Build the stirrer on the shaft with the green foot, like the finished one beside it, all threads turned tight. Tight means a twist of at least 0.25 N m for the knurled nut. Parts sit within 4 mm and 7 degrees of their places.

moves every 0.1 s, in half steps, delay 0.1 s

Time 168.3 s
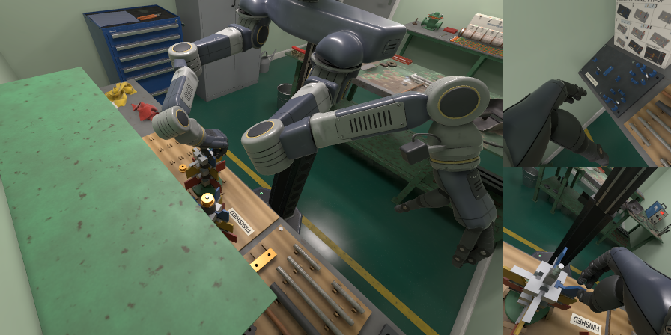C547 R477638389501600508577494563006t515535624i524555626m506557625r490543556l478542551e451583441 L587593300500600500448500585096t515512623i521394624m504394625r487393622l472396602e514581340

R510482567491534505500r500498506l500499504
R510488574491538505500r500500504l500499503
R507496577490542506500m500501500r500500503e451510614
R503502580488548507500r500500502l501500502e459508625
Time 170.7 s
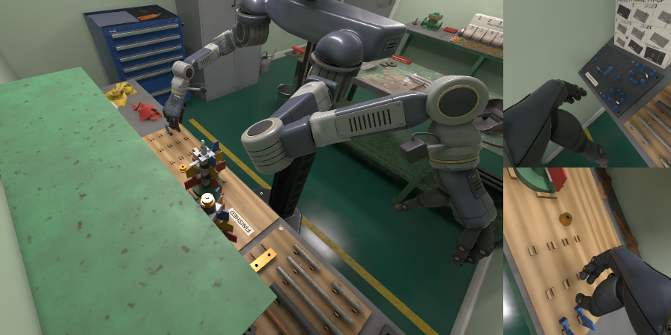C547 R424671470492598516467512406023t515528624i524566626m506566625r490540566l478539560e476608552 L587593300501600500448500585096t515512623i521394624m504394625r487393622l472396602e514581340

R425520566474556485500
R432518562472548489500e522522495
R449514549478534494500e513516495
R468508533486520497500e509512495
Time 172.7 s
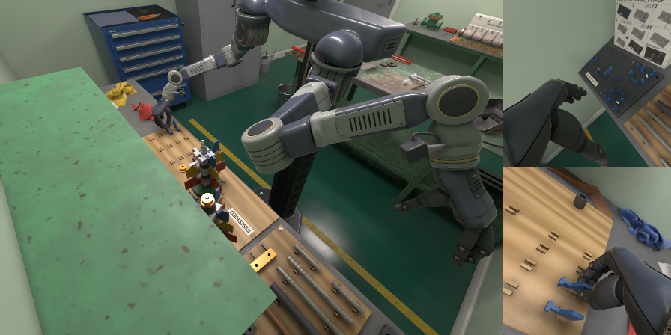C547 R405686485509599491426500433003t515537625i524554626m506554626r490540566l478539560e483620547 L587593300500600500448500585096t515512623i521394624m504394625r487393622l472396602e514581340

Rt502516495l501500497
Rm499494497r500500497l501500497
Ri498492497r500500497
R502494501t501514495r500500497l501500498
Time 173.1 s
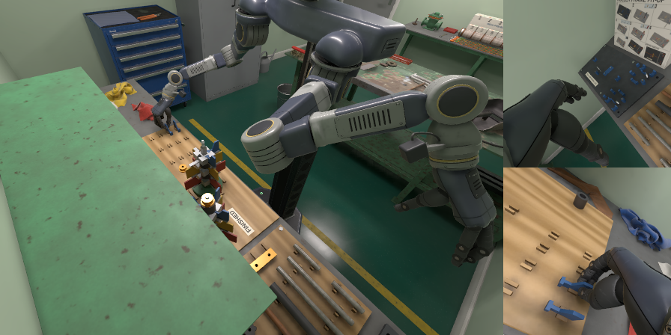C547 R405687485509599490426500433000t515539624i524554626m506555625r490540563l479539557e483620547 L587593300501600500448500585096t515512623i521394624m504394625r487393622l472396602e514581340

R502488501r500500497l500500498
R503472495500498500500
R505456480500492500500r500501497l500500498e484480510
R514440449500480500500e465474507
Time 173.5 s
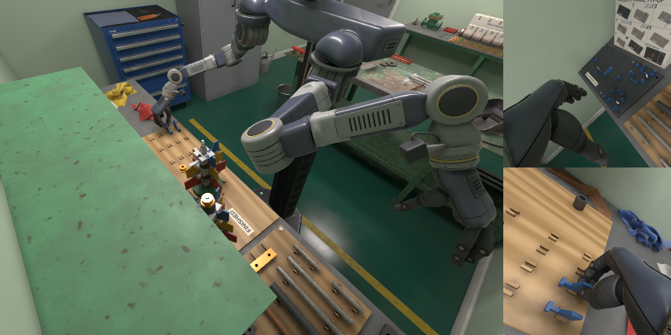C547 R405684484509599491427500432000t515539624i524554626m506555625r490540559l479539554e483619548 L587593300501600500448500585096t515512623i521394624m504394625r487393622l472396602e514581340

R521432417498468499500e445472498
R525432399498462499500r500501499l500501499e434472485
R527436395500458500500e426474475
R529436396500458500500e421474466
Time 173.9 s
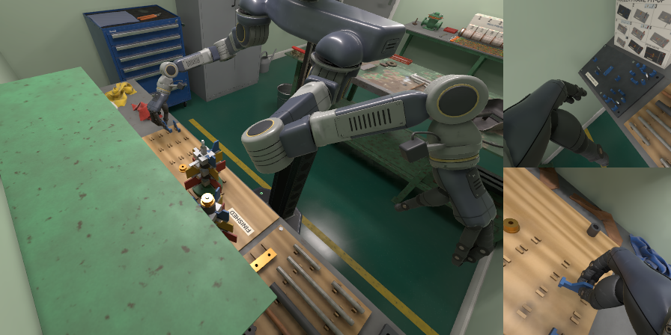C547 R409670469511599492442500418000t515539624i524554626m506555625r490541557l479539552e473613547 L587593300501600500448500585096t515512623i521394624m504394625r487393622l472396602e514581340

R529436396500458500500r499501499l500501499e419472456
R530438399500458500500e419470447
R530440399498456499500e420470436
R532438398498454499500e424470427
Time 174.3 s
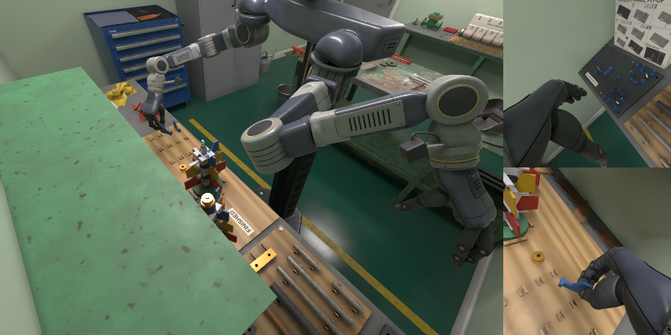C547 R414658449513599496467501405000t515539624i524554626m506555625r490542557l478541551e456607538 L587593300501600500448500585096t515512623i521394624m504394625r487393622l472396602e514581340

R536438400498454499500e430470419
R541442402497454501500e437470411
R546444402497452501500e445468404
R554448404500452500500e453470397
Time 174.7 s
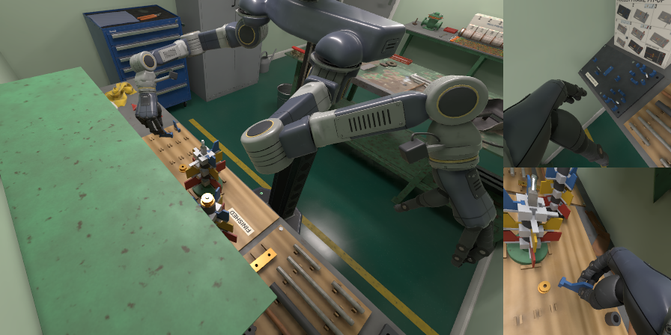C547 R423644424514599501506500400000t515539624i524554626m506555625r490542556l478541551e441600521 L587593300501600500448500585096t515512623i521394624m504394625r487393622l472396602e514581340

R564454406501452498500e462472390
R574466412501450498500e475478388
R583476418500450500500e487482391
R589494428498454499500e496488398
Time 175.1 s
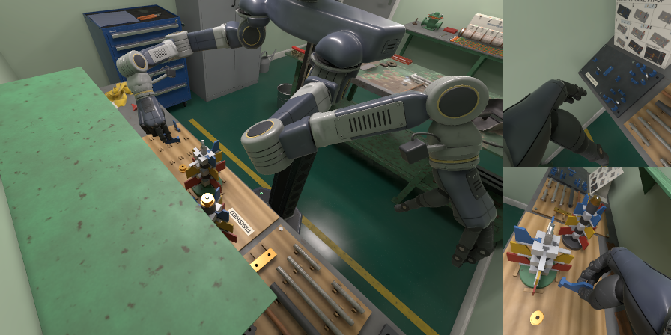C547 R436635404513599507542501409000t515539624i524554626m506555625r490542556l478541551e433594497 L587593300501600500448500585096t515512623i521394624m504394625r487393622l472396602e514581340

R586506438498460499500
R565512458497472501500
R542510478497482501500
R519506494
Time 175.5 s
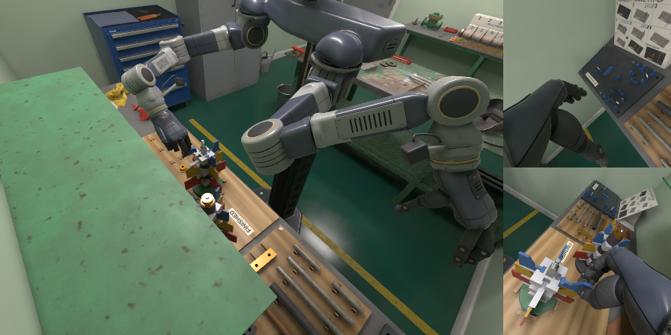C547 R453635391511599510566500425000t515539624i524554626m506555625r490542556l478541551e434593479 L587593300500600500448500585096t515512623i521394624m504394625r487393622l472396602e514581340

hold
hold
R501498503
R503498504
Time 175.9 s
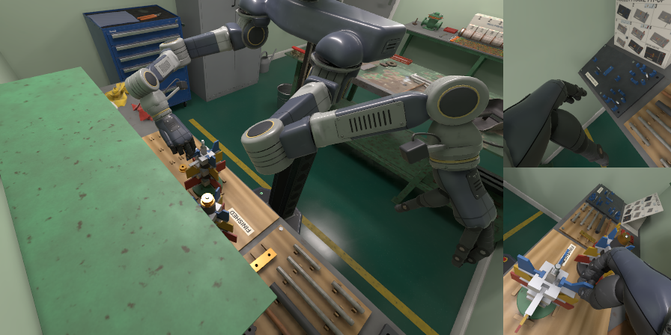C547 R456636389510599509569500428000t515539624i524554626m506555625r490542556l478541551e434593477 L587593300501600500448500585096t515512623i521394624m504394625r487393622l472396602e514581340

R505502503502504496500
R505508504503506495500
R503512504
R500514504
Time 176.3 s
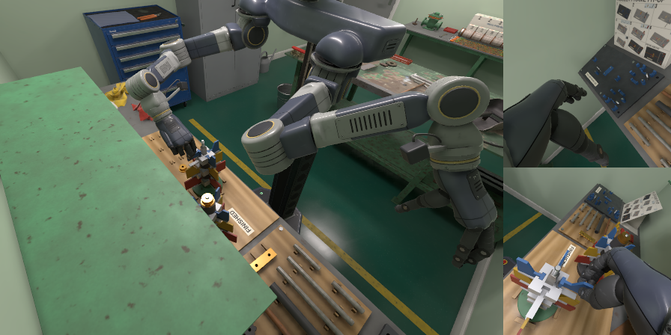C547 R457637389512599510568499426000t515539624i524554626m506555625r490542556l478541551e435594477 L587593300500600500448500585096t515512623i521394624m504394625r487393622l472396602e514581340

R500514504
R501516503
R501516503
R501514503500502500500
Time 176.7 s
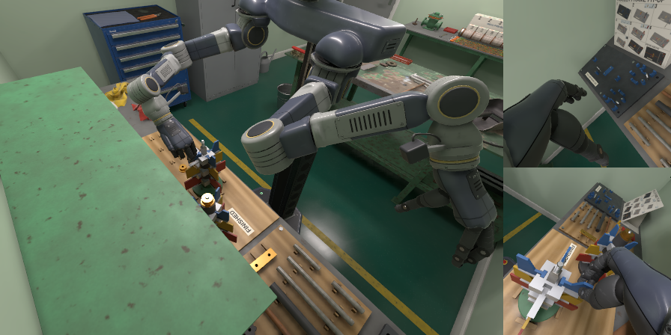C547 R457641389512599510568499426000t515539624i524554626m506555625r490542556l478541551e435596477 L587593300500600500448500585096t515512623i521394624m504394625r487393622l472396602e514581340

R501510503
R501506503
hold
hold
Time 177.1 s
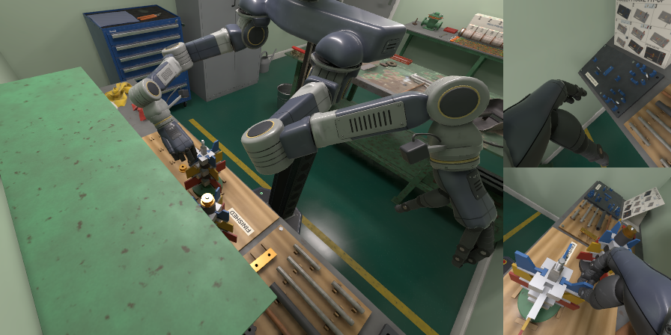C547 R457643389513599510567499426000t515539624i524554626m506555625r490542556l478541551e436598478 L587593300500600500448500585096t515512623i521394624m504394625r487393622l472396602e514581340

Rt501510497i499494498m500496498l500501500
R501496503t500503499i500498499m500498499
R501492503t500499500i500501500m500501500l500499500
R498482504t500498500i500502500m500502500l500499500e496486500
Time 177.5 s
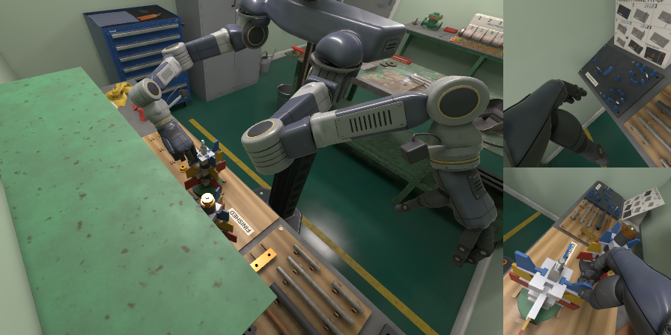C547 R457643389513599510567499426002t514538624i524554626m506556625r490542556l478542551e436598478 L587593300500600500448500585096t515512623i521394624m504394625r487393622l472396602e514581340

R495466506t500497500i500503500m500504500e493478501
R488454516499502497500t500496500i500504500m500504500e492480512
R470458552496512494500t500491500i500510500m500508500r500500503l501500503e491496556
R452472593493520492500r500499504l501499503e496512605
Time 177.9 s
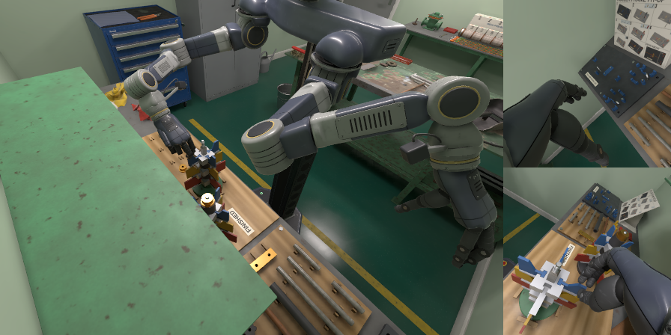C547 R455636391514599510566498425010t514534624i524559626m506560625r490542556l477541551e434594479 L587593300500600500448500585096t515512623i521394624m504394625r487393622l472396602e514581340

R444490615493526492500t501495500r500498507l501499506e507524626
R445506618495528493500e522528624
R449522613497532496500r500499505l501500504e536534618
R454534609498534499500r500500502e549536613
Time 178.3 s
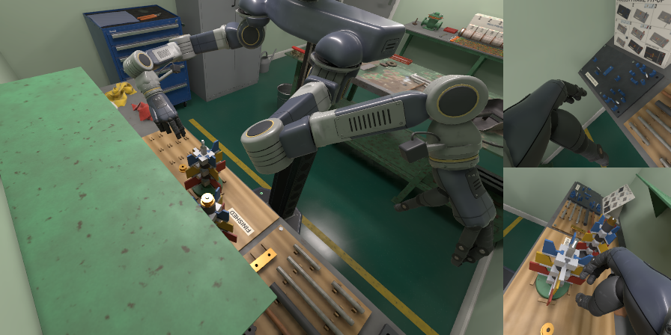C547 R442635414520598501549491413023t515528624i524566626m506565625r490540563l478539557e435598505 L587593301500600500448500585096t515512623i521394624m504394625r487393622l472396602e514581340

R454544607499536502500r500500502e560536605
R455548605501540503500l500500501e569532596
R458552604503542504500e575530583
R458556604504544502500e578526574
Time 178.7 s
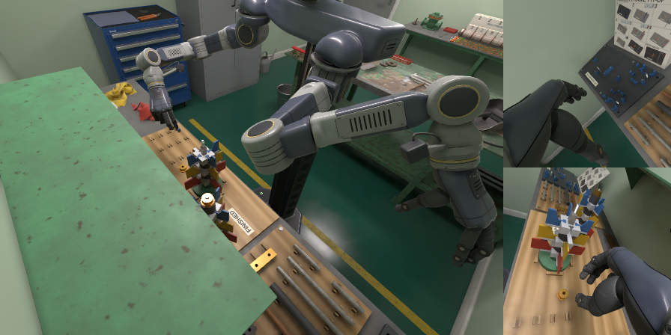C547 R432644437518598495522491403023t515528624i524566626m506565625r490540566l479539559e448606528 L587593300500600500448500585096t515512623i521394624m504394625r487393622l472396602e514581340

R461558603505546503500e580524564
R461558603508548502500e579522552
R463556602509552500500e577520542
R465556603507554499500e576518535
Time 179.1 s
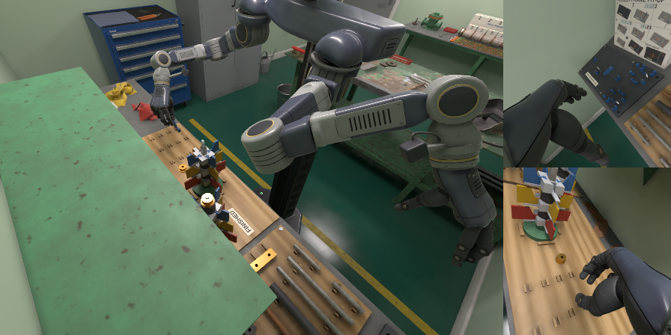C547 R422657459515599493486495401023t515528624i524566626m506565625r490540566l478539559e466612543 L587593300500600500448500585096t515512623i521394624m504394625r487393622l472396602e514581340

R468554602507556499500e575516528
R472554602507556499500e573516520
R476552599504556500500e573520511
R482550591504554502500e569520505
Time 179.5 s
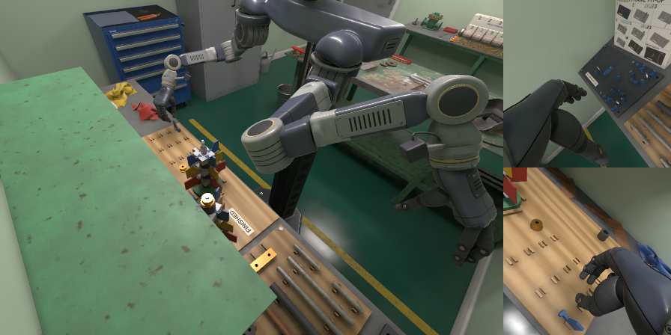C547 R415669481513599491447500415023t515528624i524566626m506565625r490540566l478539559e483616550 L587593300500600500448500585096t515512623i521394624m504394625r487393622l472396602e514581340

R491538569504542502500
R497522543502526501500
R499510520
R499502506
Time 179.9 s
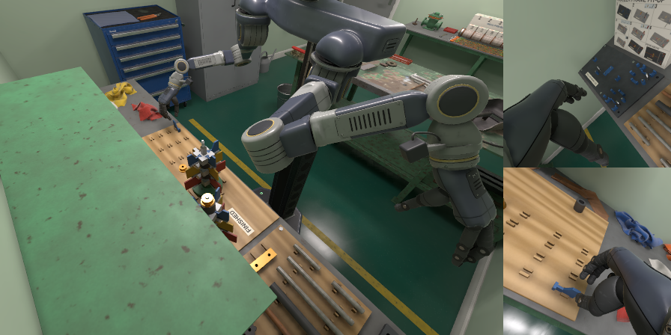C547 R412677494510599489426500433023t515528624i524566626m506565625r490540566l478539559e495620550 L587593300500600500448500585096t515512623i521394624m504394625r487393622l472396602e514581340

hold
hold
R502498501500502500500
hold
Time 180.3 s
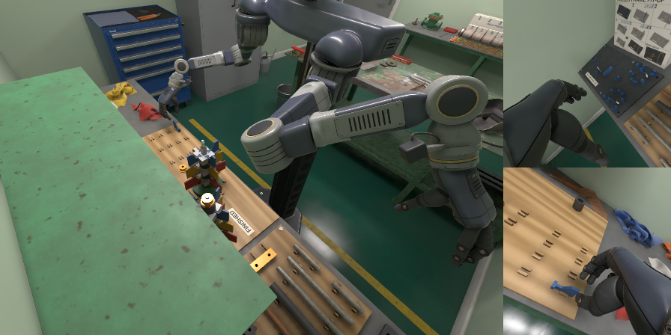C547 R412677494510599490426500433023t515528624i524566626m506565625r490540566l478539559e495620550 L587593300501600500448500585096t515512623i521394624m504394625r487393622l472396602e514581340

R503506499t500505500i500494500m501496501
R506522496499500502500
R507534495t500505500i500493500m500495500
R506536496t500505500i500493500m500494500
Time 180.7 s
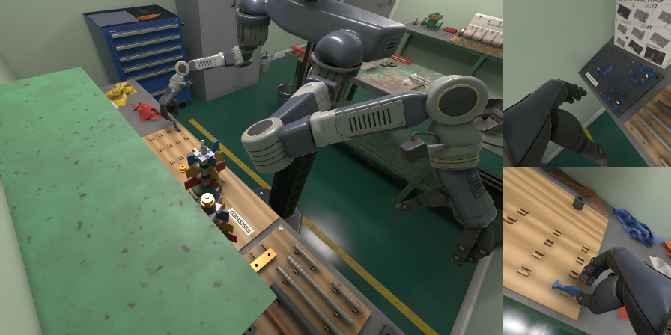C547 R412679493509599489425500434016t515531625i524562626m507563626r490540566l478539559e496621550 L587593300501600500448500585096t515512623i521394624m504394625r487393622l472396602e514581340

R504530497t500505500i500493500m500494500
R505524498t500505500i500493500m500494500
R504514500t500505500i500494499m500494499
Rt500501499i499497499m500499499
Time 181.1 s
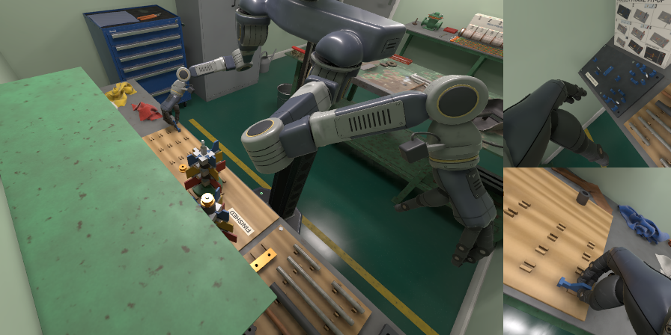C547 R413686492509599489425500433003t515537625i524554627m506555626r490540566l478539559e497624547 L587593300501600500448500585096t515512623i521394624m504394625r487393622l472396602e514581340

R502500501t500507497i498496498m500498498r500500499l501500499
Rt501513495i498494497m499496497r500500497l501500497
Rt502516495i498492497m499494498
Rt502514495m499494498r500500497
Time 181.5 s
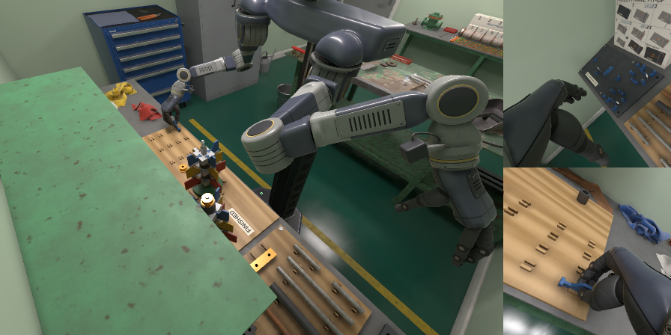C547 R413686492509599489425500434001t515538624i524553626m506554625r490540564l479539558e497624547 L587593300501600500448500585096t515512623i521394624m504394625r487393622l472396602e514581340

Rr500500497l501500498
Rm500494497l501500498
R502496501r500500497l500500498
R502492501r500501497l500500498
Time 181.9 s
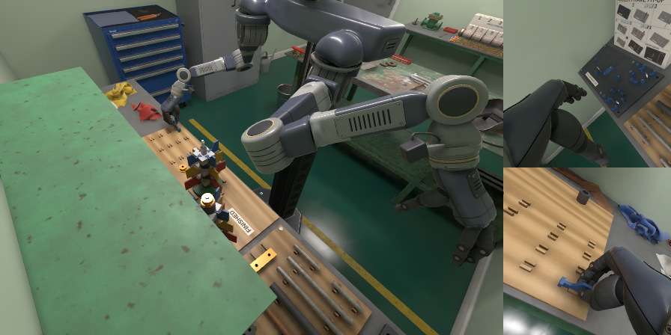C547 R413686492509599489425499434000t515538624i524553626m506554625r490540561l479540555e497624547 L587593300501600500448500585096t515512623i521394624m504394625r487393622l472396602e514581340

R501482498
R502466492r500501497l500501498
R503450466501494498500e475480515
R505438431503488495500
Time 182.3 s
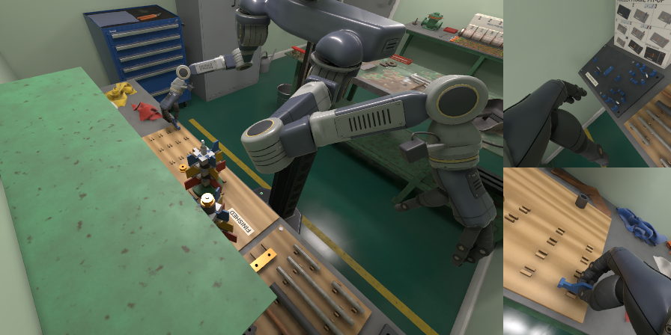C547 R413681491509599489425500433000t515538624i524553626m507554625r490541558l478540553e497623548 L587593300501600500448500585096t515512623i521394624m504394625r487393622l472396602e514581340

R508432406503486495500r500501499l500501499
R513434397503488495500
R522436397504490497500
R530438399502490501500r500502499e435488479
